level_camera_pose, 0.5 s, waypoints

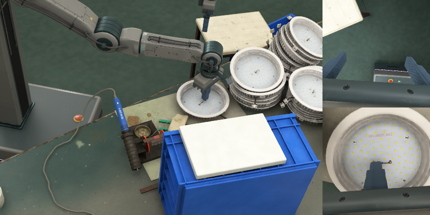R 239 1324 1292, 1 100 1, -69 1 -72, 0. L 268 1298 1714, 0 100 0, -20 0 -98, 110. Camera 1357, 4 73 68, 100 -6 0
R560831573501600501431501428000 L567824679500600500480500402110

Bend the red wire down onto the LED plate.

R560834573500600500431500428000
